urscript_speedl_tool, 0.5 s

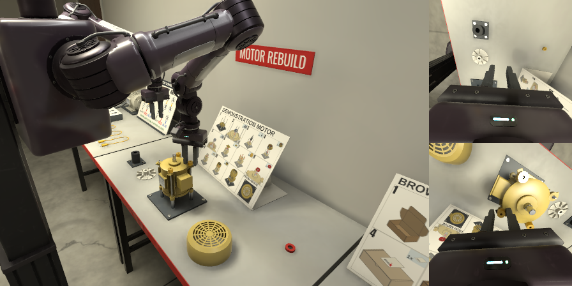R -77 458 801, 0 100 0, -94 0 33, 27. L -249 394 1091, 0 100 0, 78 0 63, 26. Base. Camera 635, 1 43 90, 100 -2 0

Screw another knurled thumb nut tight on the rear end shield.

speedl(in_tool([0.000, 0.000, 0.000, 0.00, -0.01, -2.15]), a=5) # right
rq_move(194) # right
speedl(in_tool([0.000, 0.000, 0.000, 0.00, 0.00, 0.00]), a=5) # left
rq_move(195) # left
set_base([0.000, 0.000, 0.000])
